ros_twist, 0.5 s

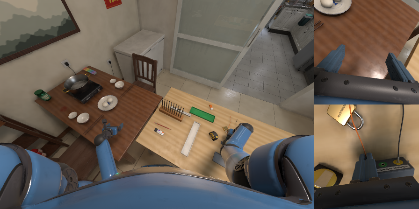R 368 -617 30, 1 -1 -100, -51 -86 0, 4. L 463 321 147, 74 -2 -68, -1 -100 2, 94. Base. Camera 105 -3 931, 58 -1 -82, -3 -100 0

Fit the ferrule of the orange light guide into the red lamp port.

right_twist: {linear: {x: 0.001, y: -0.001, z: 0.000}, angular: {x: 0.00, y: 0.00, z: 0.00}}
right_gripper: {position: 0.000}
left_twist: {linear: {x: 0.000, y: 0.000, z: 0.000}, angular: {x: 0.00, y: 0.00, z: 0.00}}
left_gripper: {position: 0.094}
cmd_vel: {linear: {x: 0.000, y: 0.000}, angular: {z: 0.000}}
